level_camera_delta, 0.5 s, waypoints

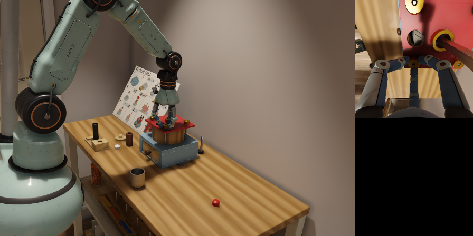R -19 471 1145, 0 100 0, 100 0 10, 20, tips 0 -18 146, 16 9 146, -15 9 146. Base. Camera 641, 2 36 93, 100 -5 0

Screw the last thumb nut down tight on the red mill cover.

R499500500500435500509t500496500i504503500m496503500 B500500500
